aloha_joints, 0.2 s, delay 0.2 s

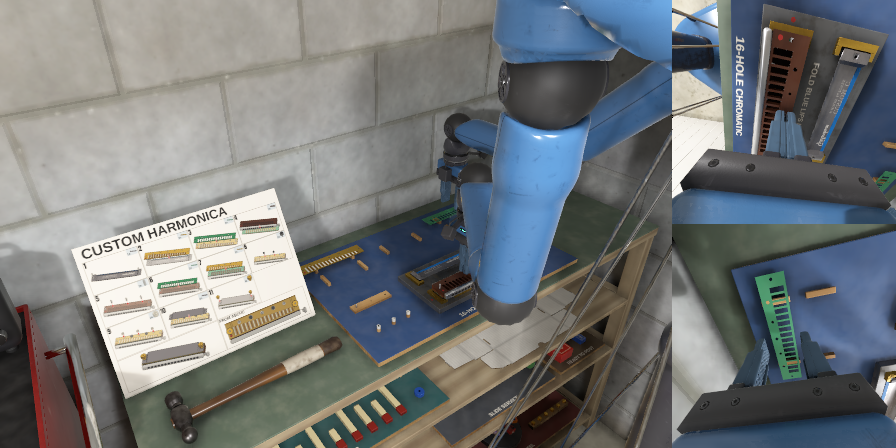R joints -1 36 54 0 -90 -89, 640 -204 61, 0 0 -100, -100 1 0, 46. L joints -37 3 103 0 -106 -53, 377 -6 64, 0 0 -100, 100 0 0, 3. Torso joints 780. Base. Camera -287 726 757, 74 -43 -51, -53 -85 -5
[-0.643, 0.050, 1.806, -0.003, -1.856, -0.926, 0.03, -0.019, 0.626, 0.943, 0.003, -1.568, -1.546, 0.49, 0.780, 0.000, 0.000, 0.000]

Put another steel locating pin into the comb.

[-0.642, 0.050, 1.799, -0.002, -1.849, -0.927, 0.14, -0.019, 0.626, 0.943, 0.004, -1.568, -1.546, 0.49, 0.780, 0.000, 0.000, 0.000]
